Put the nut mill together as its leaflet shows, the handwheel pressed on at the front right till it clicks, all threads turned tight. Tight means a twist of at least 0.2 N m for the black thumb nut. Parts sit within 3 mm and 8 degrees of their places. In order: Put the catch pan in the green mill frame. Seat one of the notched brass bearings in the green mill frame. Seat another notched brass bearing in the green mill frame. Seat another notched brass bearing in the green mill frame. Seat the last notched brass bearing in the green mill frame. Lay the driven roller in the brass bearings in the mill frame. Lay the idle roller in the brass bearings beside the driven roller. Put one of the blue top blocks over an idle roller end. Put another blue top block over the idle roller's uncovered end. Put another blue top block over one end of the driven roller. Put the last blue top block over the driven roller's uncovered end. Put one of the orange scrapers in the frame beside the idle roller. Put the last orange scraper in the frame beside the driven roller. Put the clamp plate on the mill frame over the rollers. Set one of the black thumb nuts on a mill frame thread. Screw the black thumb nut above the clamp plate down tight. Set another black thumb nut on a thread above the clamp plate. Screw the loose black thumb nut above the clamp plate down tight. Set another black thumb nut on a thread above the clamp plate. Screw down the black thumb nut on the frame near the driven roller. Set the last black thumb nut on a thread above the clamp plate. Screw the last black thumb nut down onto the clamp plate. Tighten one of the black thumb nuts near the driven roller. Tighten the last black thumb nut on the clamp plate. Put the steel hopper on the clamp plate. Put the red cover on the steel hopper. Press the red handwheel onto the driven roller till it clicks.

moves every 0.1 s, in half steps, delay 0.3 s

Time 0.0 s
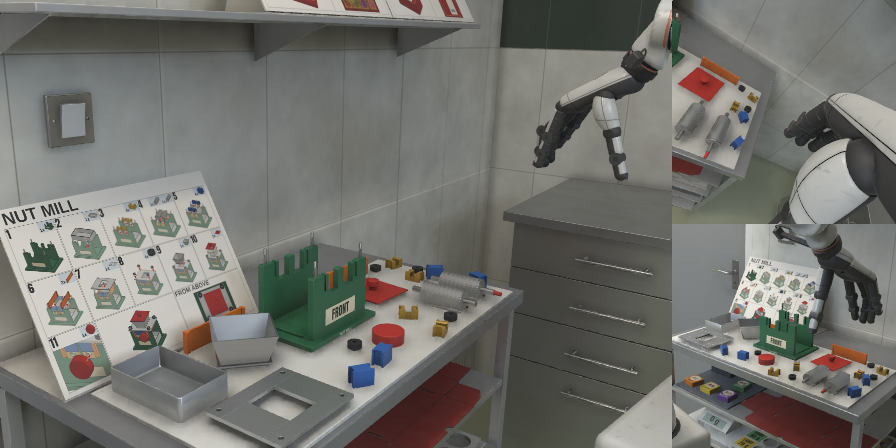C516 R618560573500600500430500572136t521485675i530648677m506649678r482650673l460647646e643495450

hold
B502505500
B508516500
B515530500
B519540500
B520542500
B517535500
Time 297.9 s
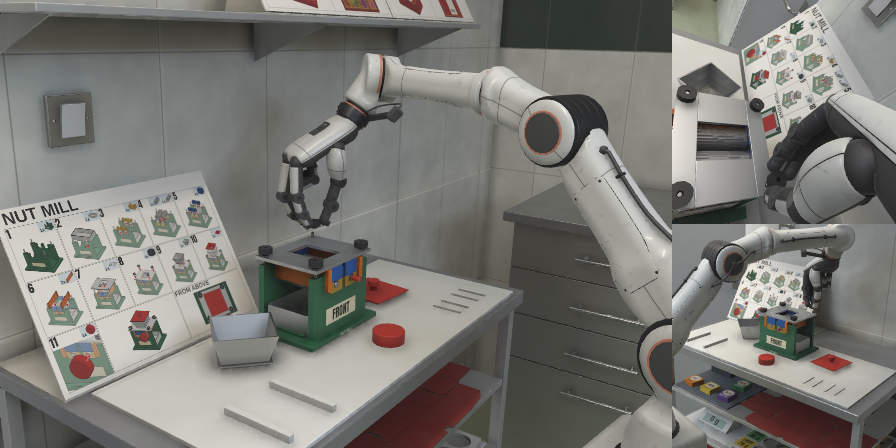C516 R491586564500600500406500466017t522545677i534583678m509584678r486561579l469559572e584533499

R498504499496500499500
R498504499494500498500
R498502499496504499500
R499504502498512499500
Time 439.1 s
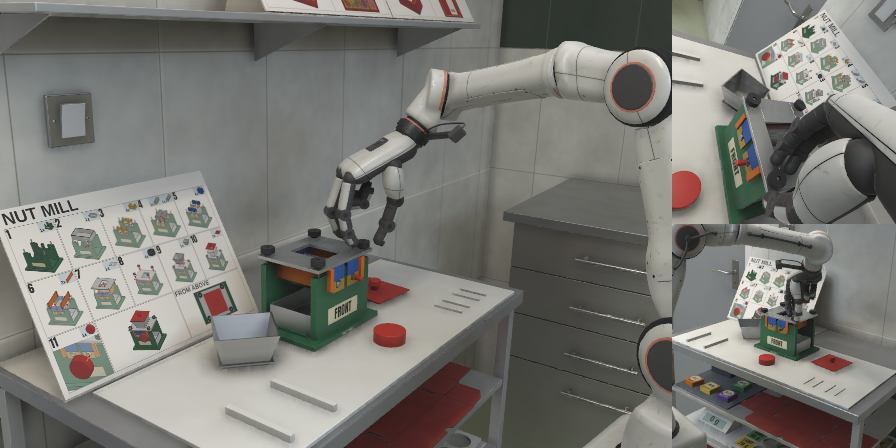C516 R515590548496600498403496475032t521540677i534593678m509593678r486557594l470556585e605515476

R503504499m500495500
R502504501t500505500i500495500m500494500
Rt500505500i500495500m500499500
R504500499502510501500t500505500i500495500
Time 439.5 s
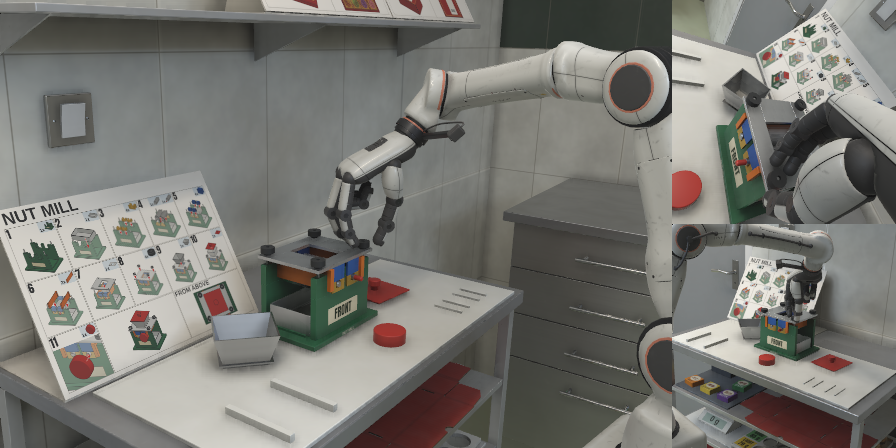C516 R515590548497600499403497475024t521543677i534589678m509589678r486557594l470556585e605515476

R505500498502524501500t500505500i499500500
R503498497500534500500t500501499i499497499m500497499
R503500497500538500500t502515495i498490497m499490496r500501498l500500498
R503498497502538501500t503528489i497483494m499483493r500500496l501500496
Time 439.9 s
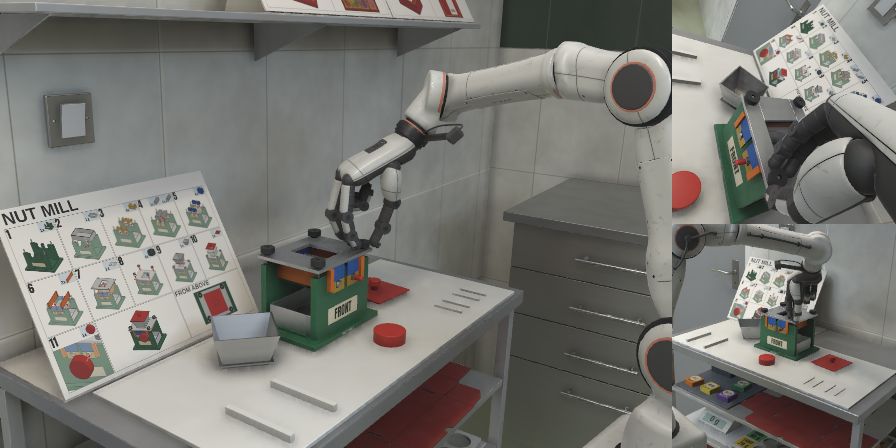C516 R515591548497600499402497483019t521548677i534586679m509589679r486557594l470556585e606514474

R503498497502538501500t505537484i497480492m499480491r500500496
R503496499502538501500r500500496l501501496
R503496499502538501500t507532487i497484494m499482492r500500496l501501496
R503496499503538499500t508524491i497488496m499485494r500501496
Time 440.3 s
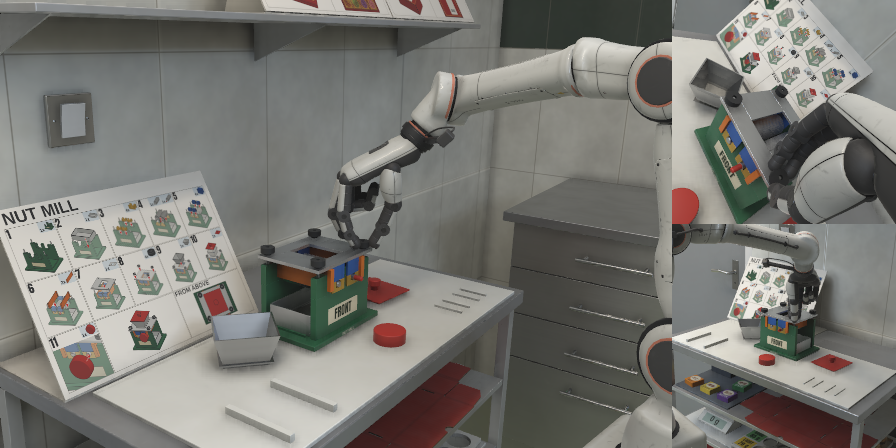C516 R515591547497600499401497511013t519551675i534583678m509587678r486557590l470556581e611512466

R503496499503536499500t510528490i496487496m499483493r500501496l500501497
R504496501502530501500t512532488i496486495m499481492r500501496l500501497
R504496501502520501500t514535485i496484494m498479490r500501496l500501497
R504496501500512500500t516536485m498478490r500501496l500501497
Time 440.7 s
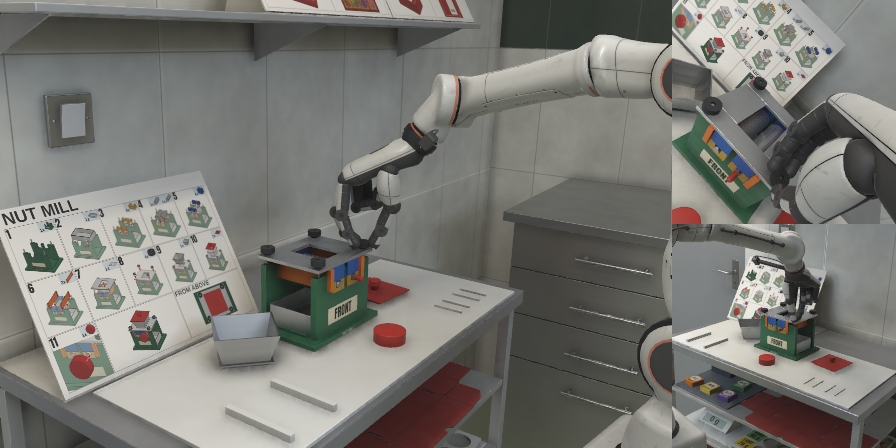C516 R515591547497600501407497538012t515551675i535581677m509588678r486557585l470557577e614511460

R503496503500510500500t517535485l500501497
R505496504501512498500t518535485r499502498l500501498
R506496502501512498500
R506496502500512500500t520536485m498477489r499502499
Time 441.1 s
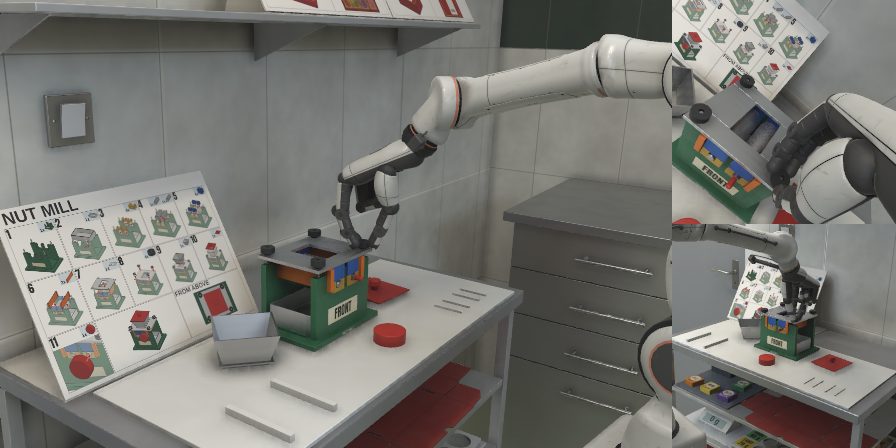C516 R515591547497600501412497547011t513551675i535580677m509588678r486558581l469559573e616511458

R506496502500512500500
R505496504501512498500
R503496503501512498500t522536485i495485494r500501499
R505496504500512500500
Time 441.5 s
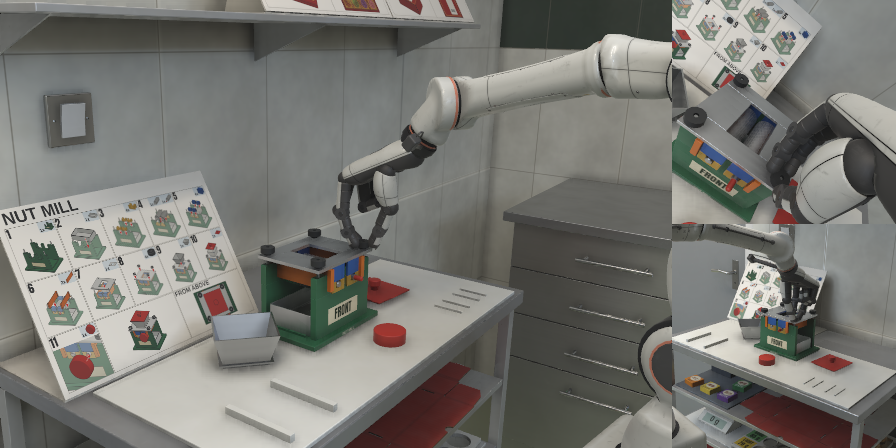C516 R515591547497600501415497553011t513552675i535580677m510589678r486560580l469559572e617510457

R505496504500514500500t523537484
R505496504501514498500
R507496505501512498500t509534485i496487494m498475488
R511498506500512500500t492525489i497486494m498478491
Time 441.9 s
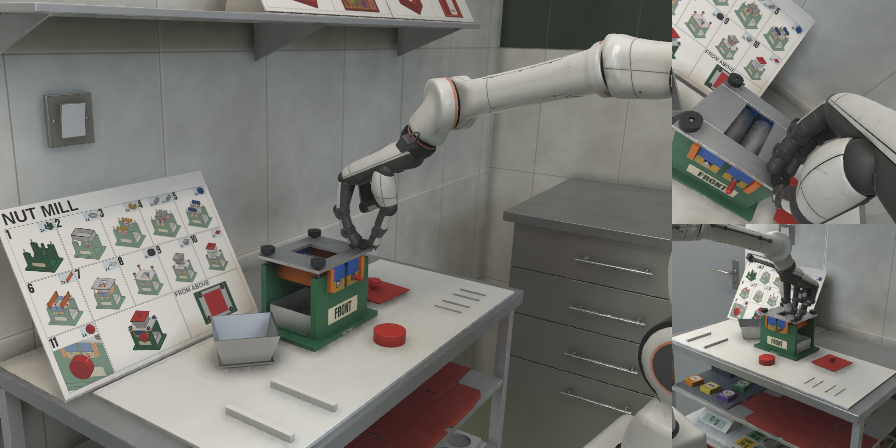C516 R515591546497600501419497559010t525552676i534578677m509589678r486561579l469559572e617510456

R511498506500512500500
hold
Rt493526488i496485494m500477490
hold
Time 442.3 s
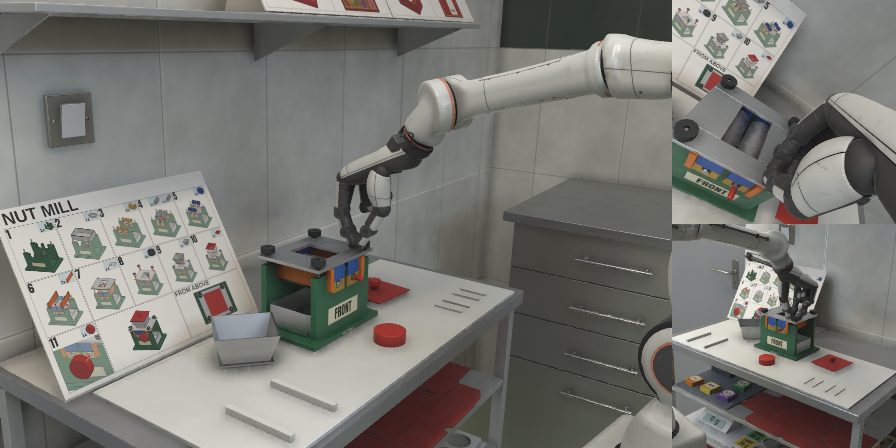C516 R514591546497600501424497565000t533562673i534578676m508588679r486561579l469559572e617510456

hold
R512500507t496524489
Rt493513494i499493497m499484493r500499502l501499502
Rt490492501i500506500m499496497r500498506l501497508
Rt488480503i501514501m500504498r500497512l501498508
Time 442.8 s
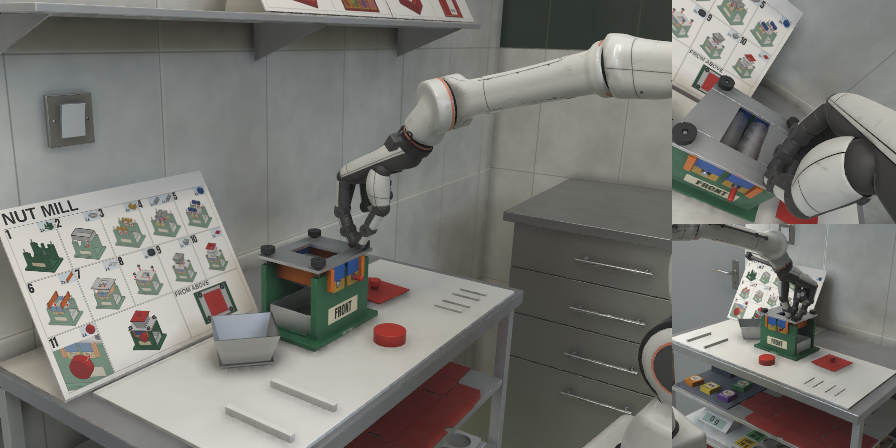C516 R514591546497600501425497566000t533562673i533578677m509588679r486561579l469559572e617510456

Rt488478504i501515502m500504499r500498507l500498506
R509500503501502498500t487478503i500512501m500504499
Rt495490501i500503500m500502500r500500503l500500502
Rt500499500l501500502
R502498501t502504500m500499500l501500502
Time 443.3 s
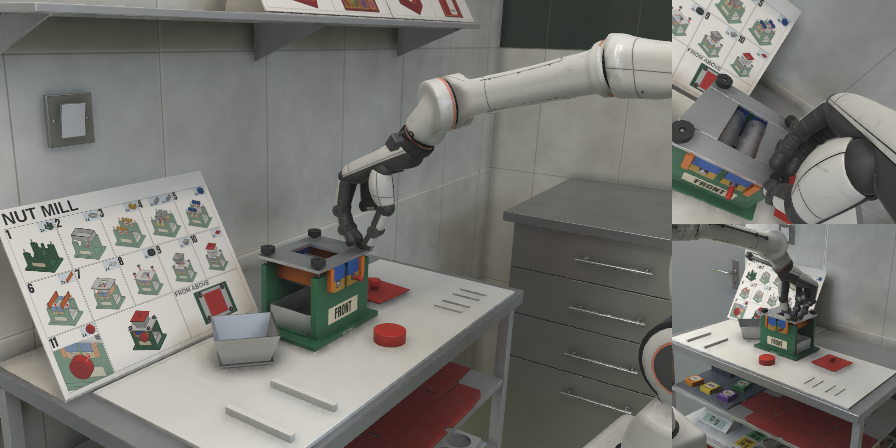C516 R515591547497600502425497566028t522543676i534592678m509592678r486558589l469556580e618510456

Rr500500502l501500502
Rt501502500l500500502
R503498499
R503496499
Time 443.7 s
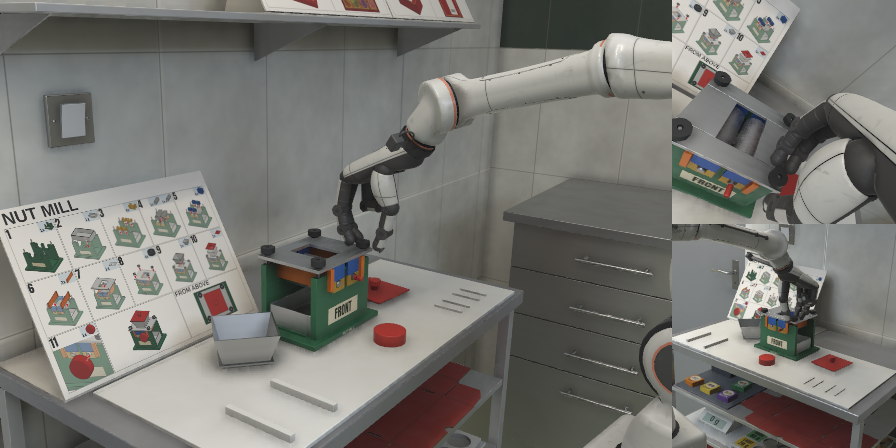C516 R515591547498600502425497566033t520539677i534593678m509593678r486558592l470556583e617510456

R501492498500498500500
R501488498500490500500
R502490501500474500500
R504496501500462500500
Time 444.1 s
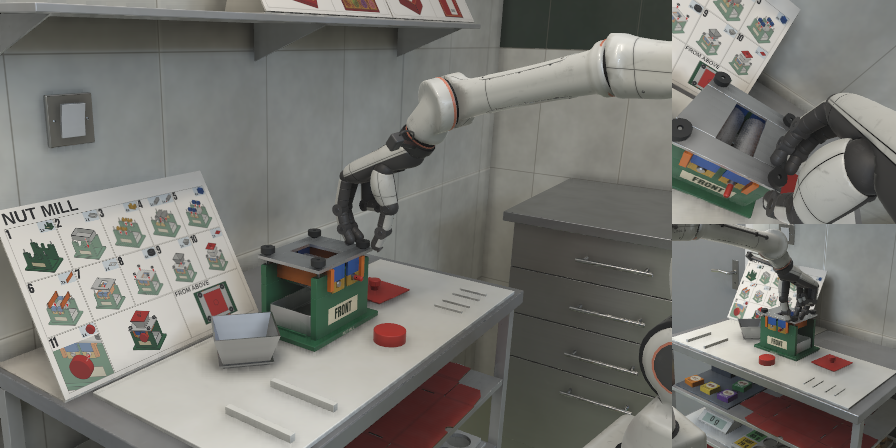C516 R515590547498600502425497566032t521540677i534593678m509593678r486557593l469556584e618510455

R504502501500454500500
R503502503500450500500
R503500503497446501500
R501502503497440501500
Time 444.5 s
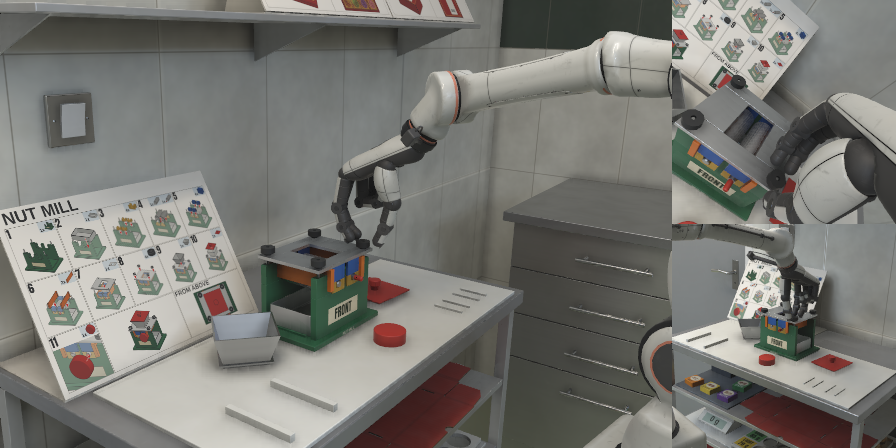C516 R515589547498600502410497545032t521540677i534593678m509593678r486557593l469556584e616511458

R501504503497444501500
R501504503497458501500
R502502501497474501500
R503500499498488499500
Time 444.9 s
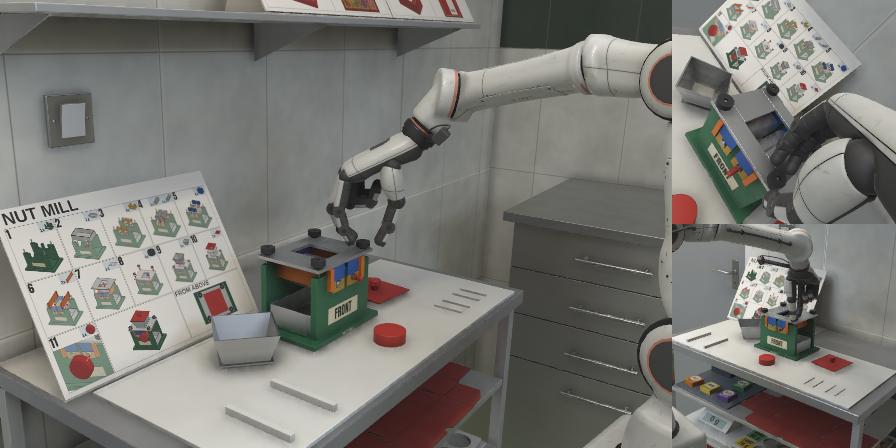C516 R515590547497600501400497504032t521540677i534593678m509593678r486557593l469556584e610512467

hold
hold
R502502501499502502500t500502500i500499500m500498500
R501504503t500505500i500496500m500496500
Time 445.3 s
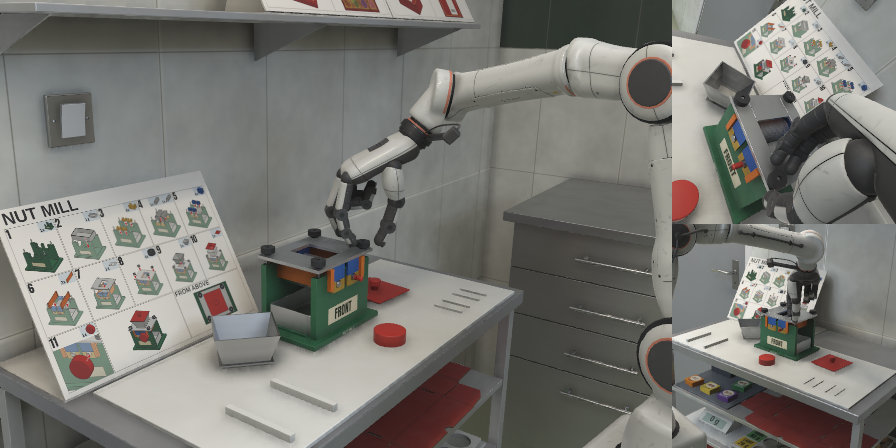C516 R515590548497600500400497492032t521540677i534593678m509593678r486557593l469556584e608513471

Rm500496500
R502502501500504500500t500504500i500496500m500496500
R503500499500516500500t500504500i500496500m500496500
R503498497500530500500t500504500i500496500m500496500
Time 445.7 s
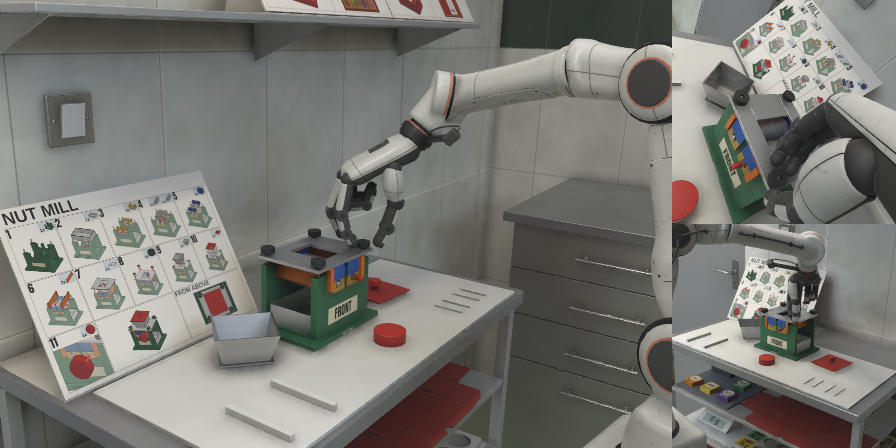C516 R515591548496600499400496493024t521544677i534590678m509589678r486557593l469556584e608513471

R504498495502536501500t500504500i500501500m500495500
R501498496502536501500t500504500m500501500
R503498497502536501500t501506498i499496499m500496498
R503500497502538501500t503520493i498488497m499489495r500500497l501500497
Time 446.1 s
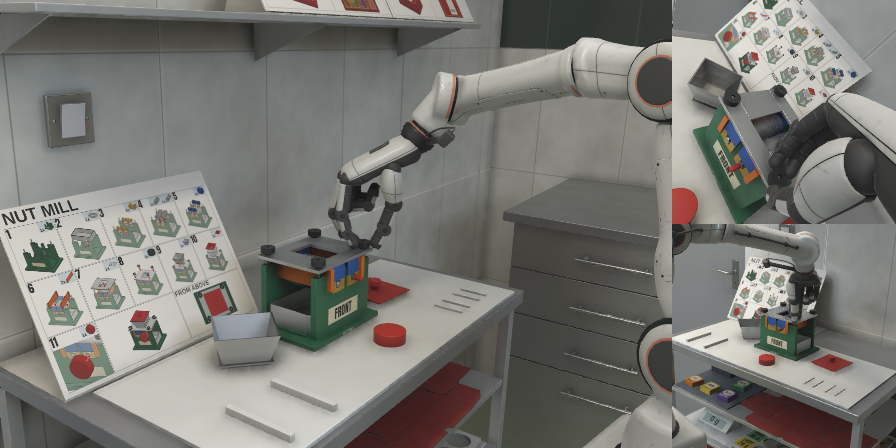C516 R515591548496600500401496511018t521548677i534588678m509587678r486557593l469556584e611512466

R501500496500538500500t505533486i497481494m499482492r500500496l501501496
R501498496501538498500t506537484i497480493m499480491r500500496
R501498496503536499500t508536485r500500496l501501496
R501498496502536501500t510535485r500500496
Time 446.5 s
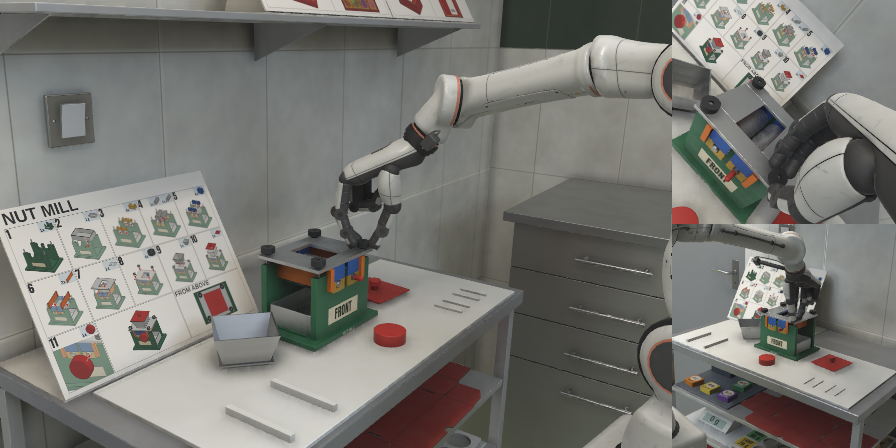C516 R515591548496600500408496539015t518550676i534586678m509586678r486557591l470556582e615511460

R501498496502526501500t512535485m498480491r500501496l501501497
R501496498503514499500t513535485r500501496l500501497
R501496498501510498500
R501496498500510500500t514535485i495482493r499501496l500501497
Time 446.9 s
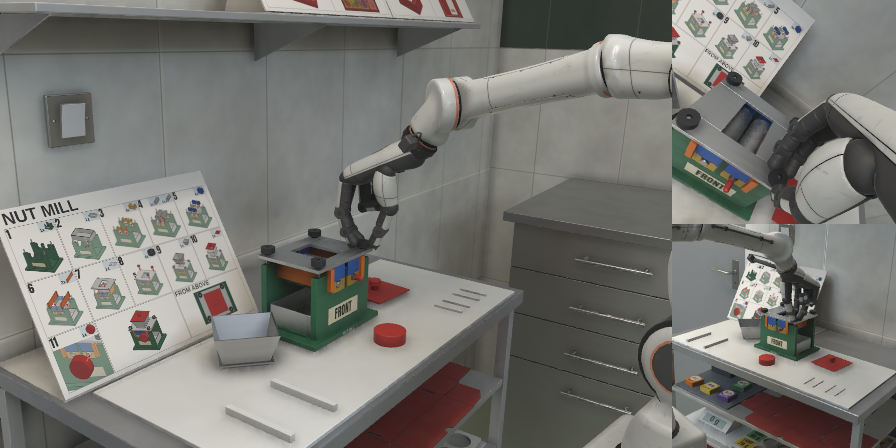C516 R515591547497600502420496559012t515552675i535585677m509586678r486558586l470557578e617510456

R501496498500510500500
R500496500500510500500t515535485r499501497l500501497
R500496500500510500500
R500496500500510500500t516535485r500502498
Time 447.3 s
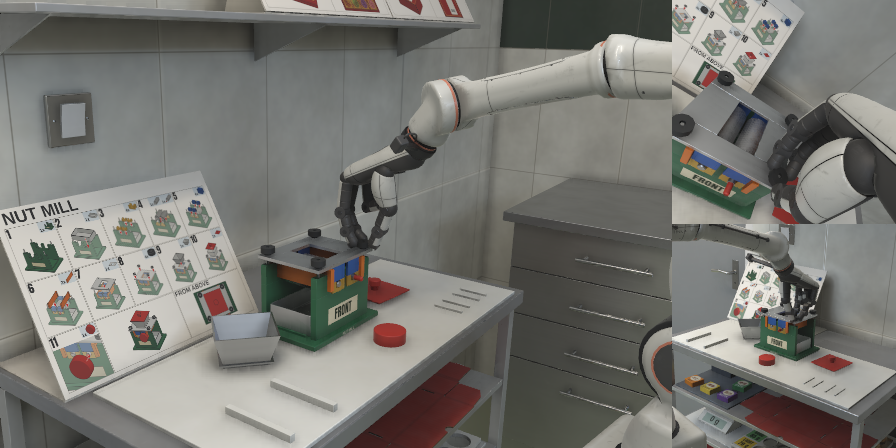C516 R515591547497600502424496565011t515552675i535585677m507584677r486559582l470559574e618510455

R500496500500510500500
R501496498500510500500t517536485i495482493r500502499
R501496498501512498500
R500496500501512498500
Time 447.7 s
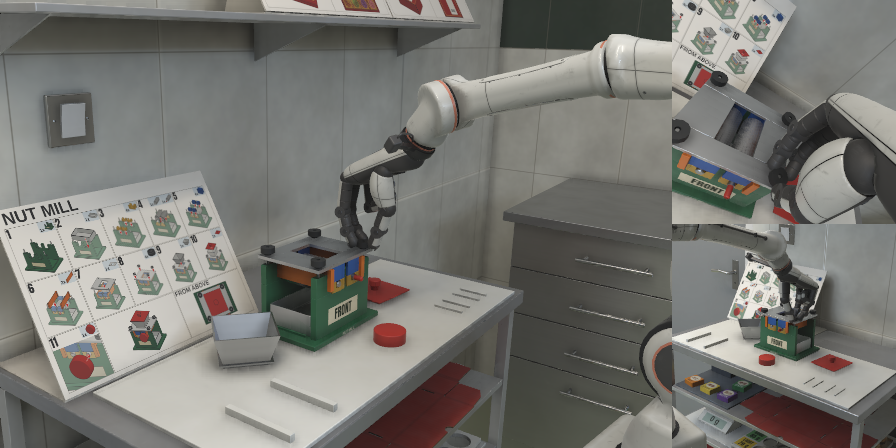C516 R515591547497600502428496570011t515552675i535584677m507584677r486560580l469560572e618510455

R502496501500510500500t519536485
R502496501502510501500
R502496501502512501500
R502498501500510500500
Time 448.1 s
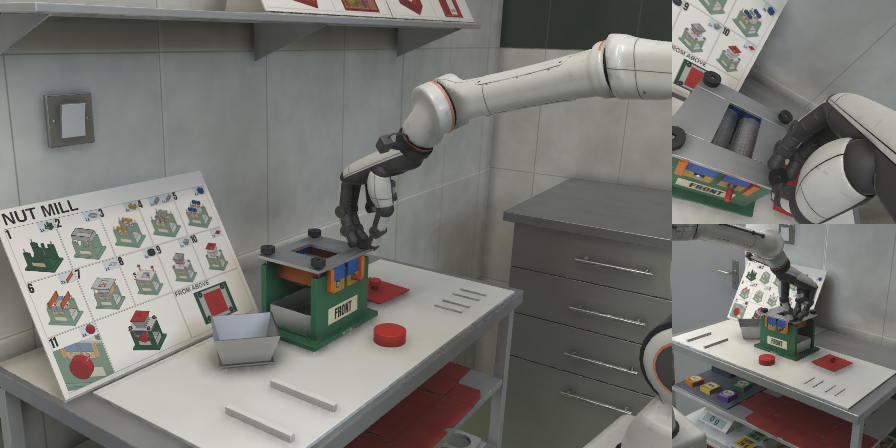C516 R515591547498600502433497575011t515552675i535584677m507584677r486561580l469560572e618510455

R502498501500508500500
hold
R502498501500502500500
hold
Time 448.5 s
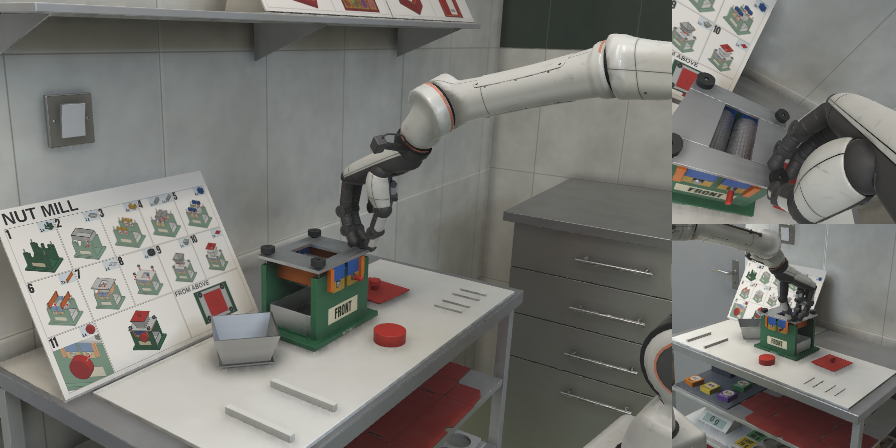C516 R515591547498600503438496578012t520552676i535584677m507585678r486561580l469560572e618510455

hold
R504498501500506500500
R504498501500510500500
R502498501500512500500
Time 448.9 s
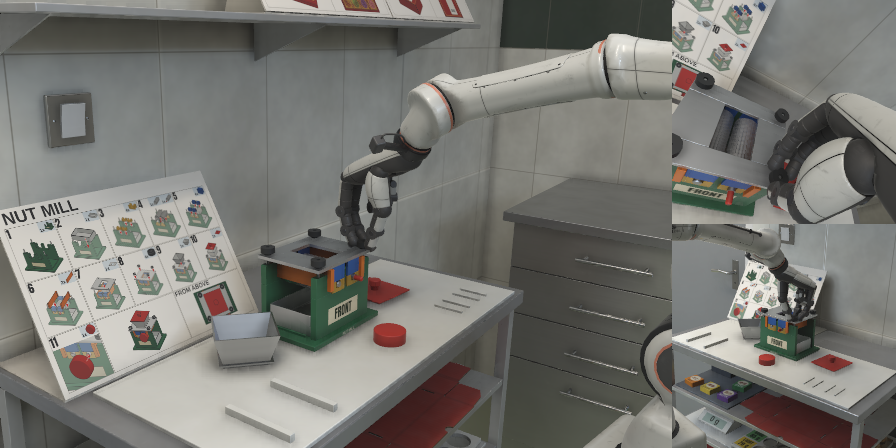C516 R515591547498600503438496578012t520552676i535584677m507585678r486561580l469560572e618510455

R502498501500512500500
R504498501500512500500
R504498501500512500500
R504498501500514500500
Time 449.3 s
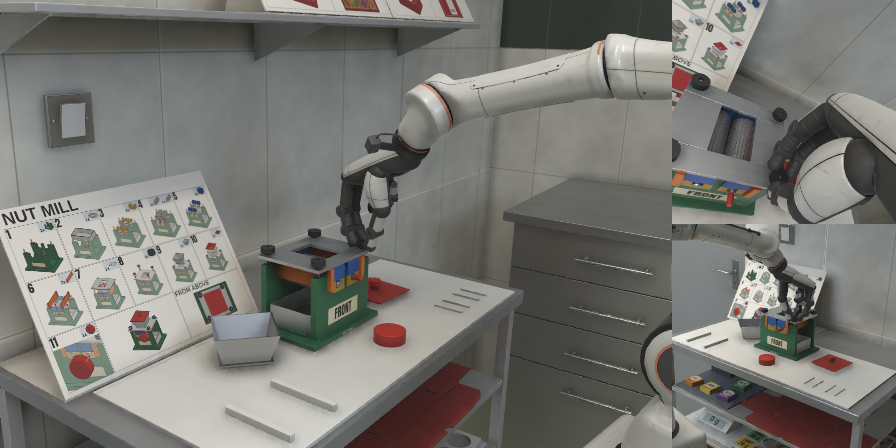C516 R515591547498600503442496582012t520552676i535583677m507586678r486561580l469560572e618510455

R504498501500514500500
R504498501500512500500
R504498501500512500500
R503498503500512500500i495482493m500479490
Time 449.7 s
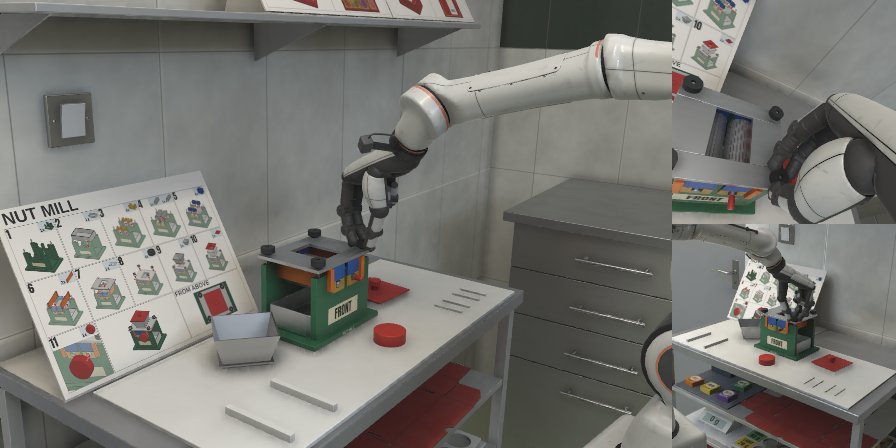C516 R515591546498600503449496586012t519552676i535583677m507586678r486561580l469560572e617510455

R503498503500514500500
R506498502500514500500t517536484
R506498502500514500500
R506498502500512500500
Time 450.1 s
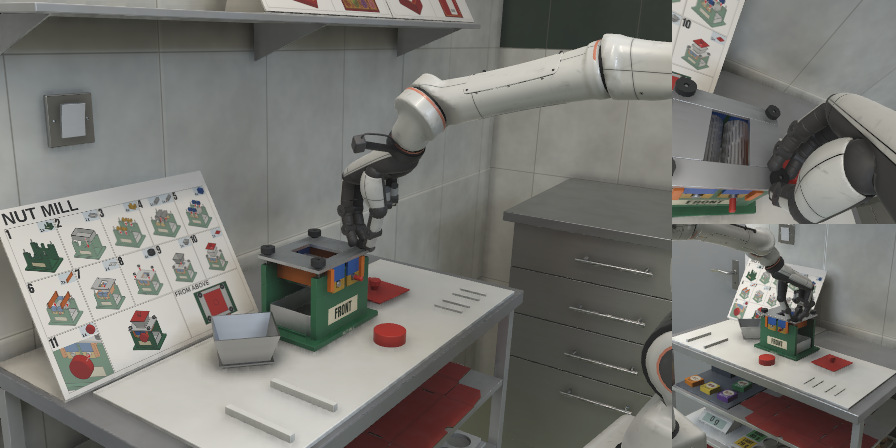C516 R515591546498600503454496589012t518552676i534582677m507587678r486561580l469560572e617510455

R506498502500512500500
R506498502500514500500t520536484
R506498502500514500500
R506498502500514500500
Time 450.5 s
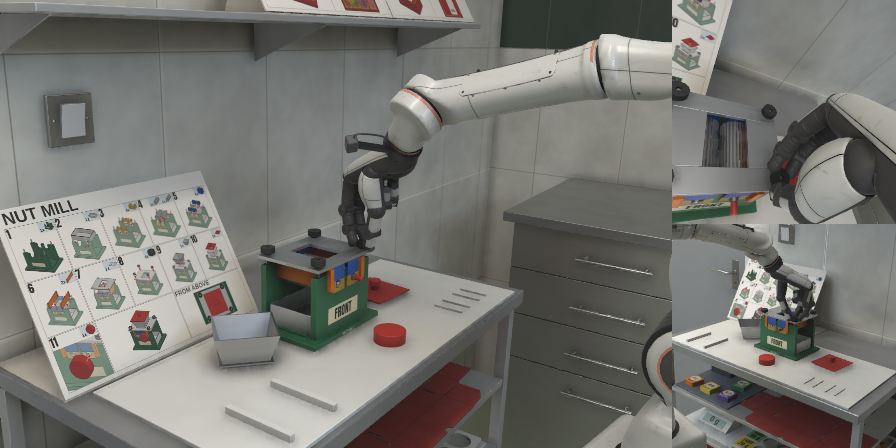C516 R514591546498600504460496591012t517552675i534582677m508587678r486561580l469560572e616510455

R506498502498514499500
hold
R508498503500508500500t522536484m500477489
hold
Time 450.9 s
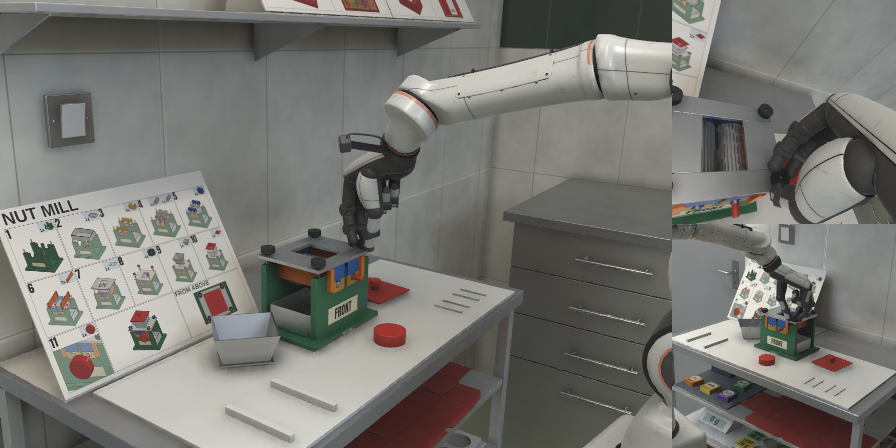C516 R514591546499600504466496594012t516552675i534582677m508588678r486561580l469560572e615511456

hold
R509498503t505530486m499475488
Rt489521490i497486494m499480491
Rt491519492i498488495m499482492
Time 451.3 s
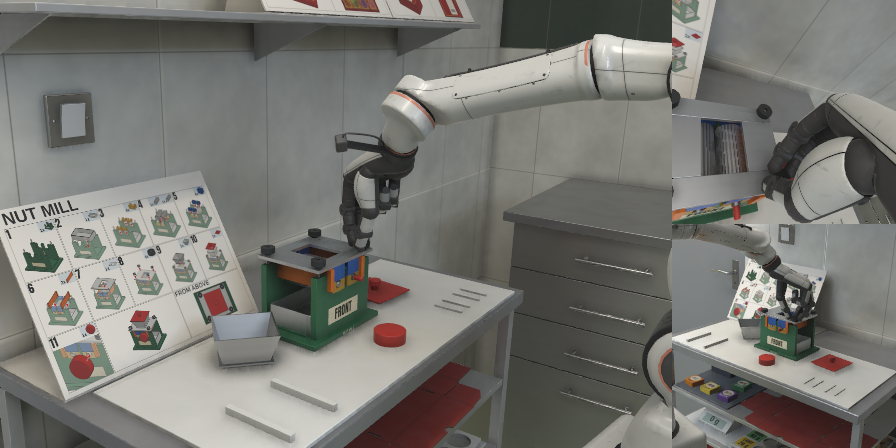C516 R514591547498600504468496595000t537565671i533580676m508585677r486561580l469560572e615511456

Rt489505498i499496498m500491496r500498503l501499502
R511498500t489485504i500507501m501502499r500497509l501497508
Rt487475505i500512502m501507500
Rt485473506i501511502m501508500
Rt484475504i501507501r500500503l500500502
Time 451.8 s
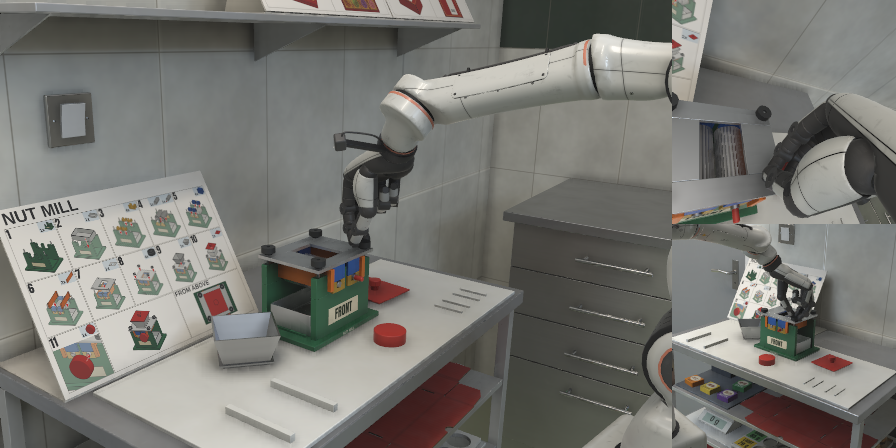C516 R514591547498600504469496595000t536564672i533582676m508586678r486559583l469558575e615511456

Rt492490501m500502500r500500503l500500502
Rt499501500r500500503l500500502
Rm500499500r500500503l500500502
Rt503505500r500500503l501500502
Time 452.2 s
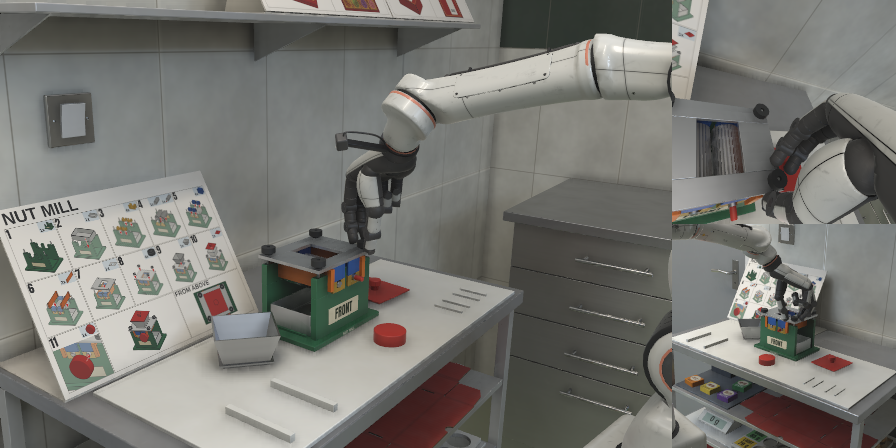C516 R515591547499600504470496595037t519535677i534593678m509594678r486558590l469556581e615511456

R503498499500496500500r500499502
R503494499500484500500l501499501
R503494499500472500500l500499501
R502496501500460500500
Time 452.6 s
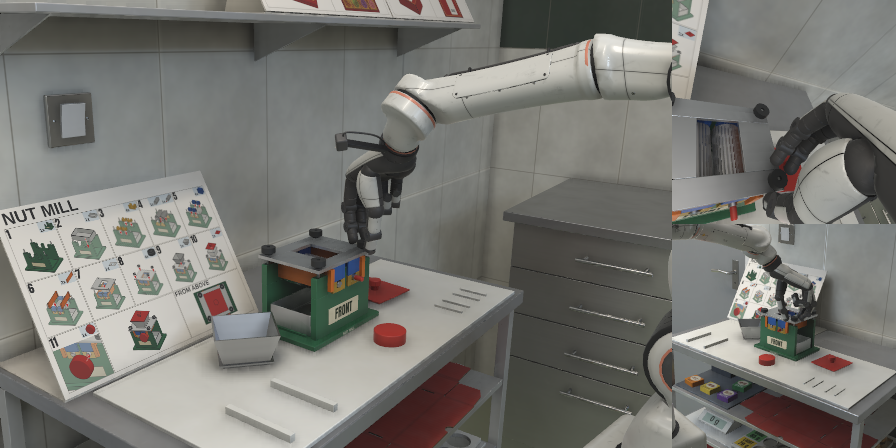C516 R515591547499600504468496595032t521540677i534593678m509593678r486557593l470556584e615511456

R504498501500454500500
R504498501500452500500
R504498501499452502500
R504498501499454502500
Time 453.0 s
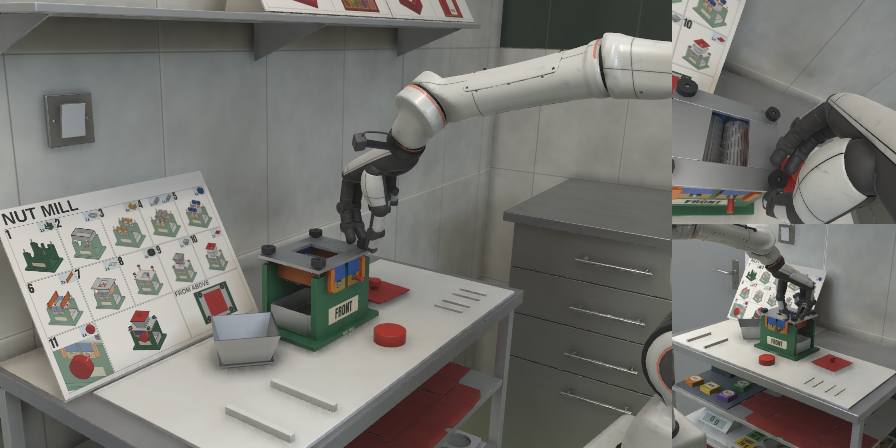C516 R515590547499600503444497583031t521540677i534593678m509593678r486557594l469555584e617510455

R504498501499456502500
R504498501499454502500
R503498503497452501500
R501498503497450501500
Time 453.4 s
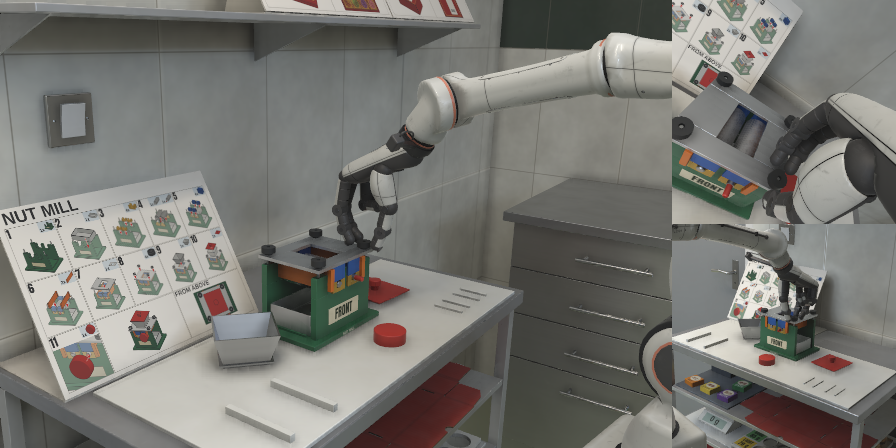C516 R515590547498600503419497559031t521540677i534593678m509593678r486557594l469555584e617510456

R501498503499446504500
R502500501497442501500
R501500503497436501500
R501500503497430501500
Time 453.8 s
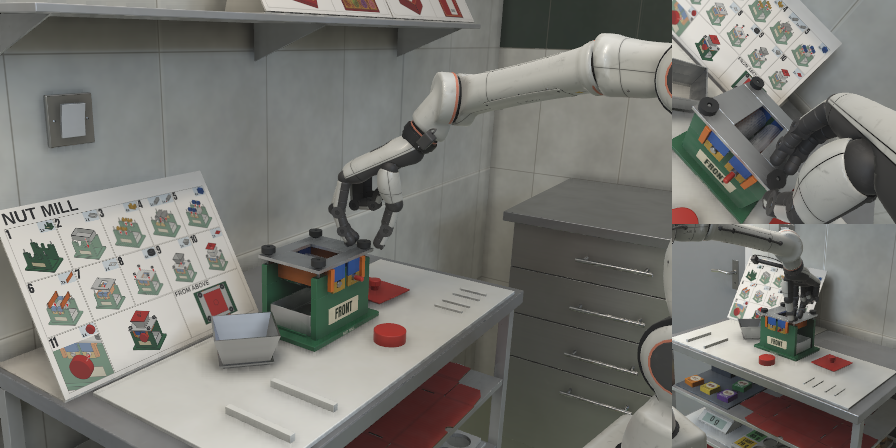C516 R515590547497600502403497524031t521540677i534593678m509593678r486557594l469555584e613511462

R503500503498434499500
R501500503496448499500
R502500501496464499500
R503500499496482499500
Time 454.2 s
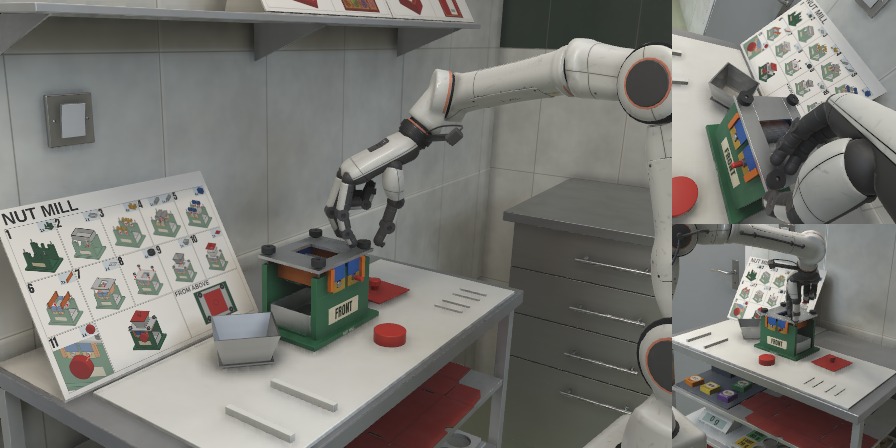C516 R515590548496600501403496476031t521540677i534593678m509593678r486557594l469555584e606515475

hold
hold
hold
Rt500505500i500495500m500496500
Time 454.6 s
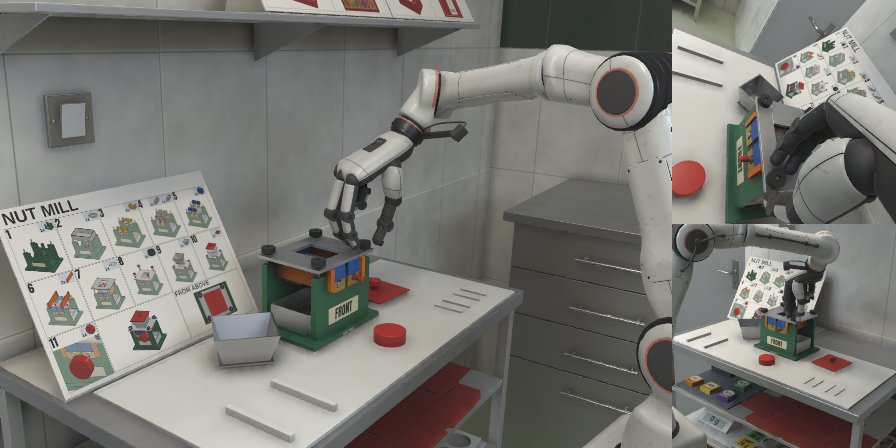C516 R515590548496600499409496460031t521540677i534593678m509593678r486557594l469555584e602517481

R503498499t500506500i500494500m500495500
R504500499t500506500i500494500m500495500
R504500499500502500500t500506500i500494500m500495500
R503500499500516500500t500506500i500499500m500499500
R503500499500530500500t500503499
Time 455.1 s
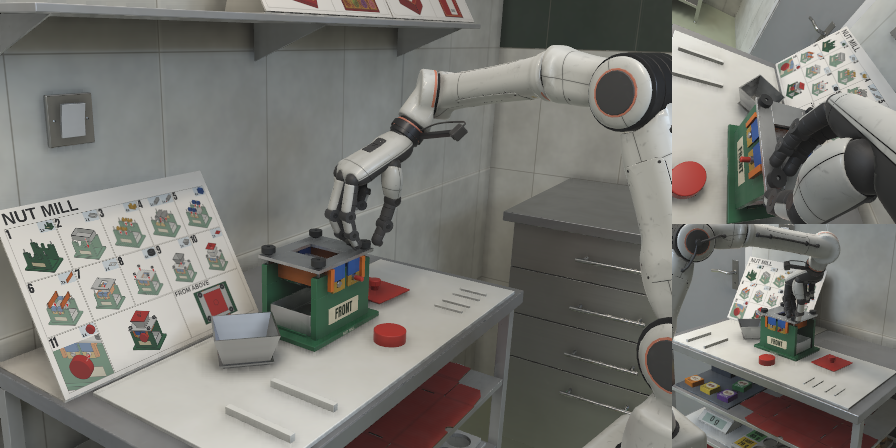C516 R516590548497600498408496460022t522545677i534588678m509589678r486557594l469555584e602517481

R503500497500536500500t501514495i498491497m500493497r500501498l501500499
R503500497502538501500t503528489i497483494m499485493r500500496l501501496
R503498497502538501500t506538483i496478492m499479490r500500496
R503496497502536501500r500500496l501501496
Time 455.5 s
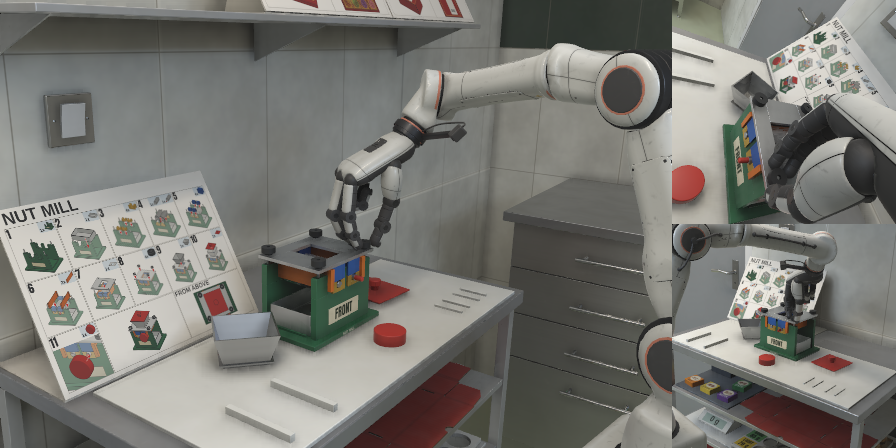C516 R516591548497600498404497474019t521548677i534588679m509588679r486557594l470555584e605515476

R501496496502536501500t507536485r500500496l501501497
R501496496502538501500t508535485r500500496l501501497
R501496498502538501500t510535485i496482493r500501496l500501497
R503496499502534501500t512536485r500501496l500501497
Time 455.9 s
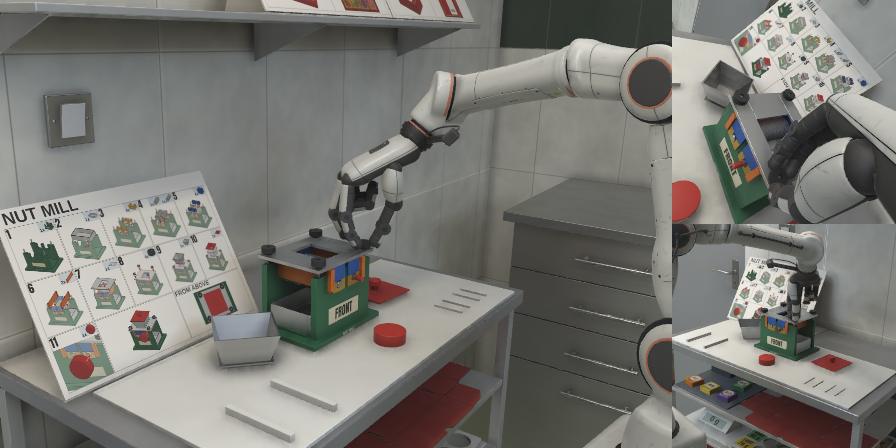C516 R516591548497600499400497501013t518551675i534584678m509586677r486557589l470556580e610512468

R503496499502524501500
R504496501502514501500t516535485m498480491r499501496l500501497
R504496501502512501500
R504496501502510501500t518536485r499501497l500501497
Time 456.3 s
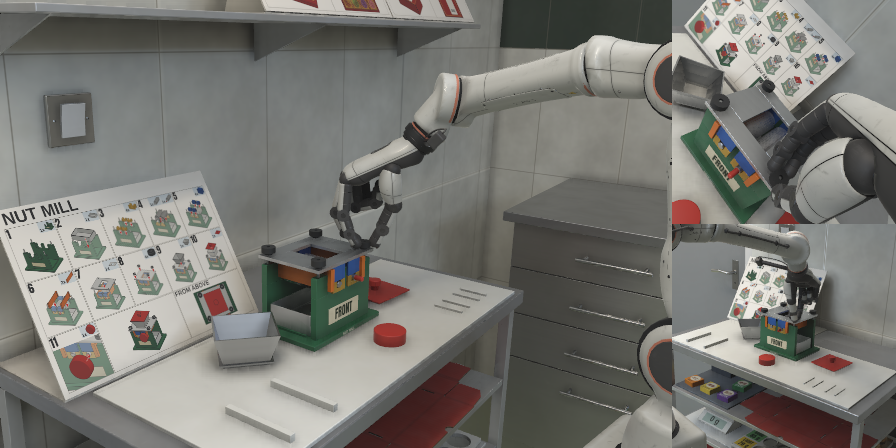C516 R516591547497600500404497527011t514552675i535582677m510587678r486558584l470558576e613511462

R504494501502510501500r500502498
R501494503501510498500
R501496503501512498500t520535485m499479490r500502499
R503496503500512500500
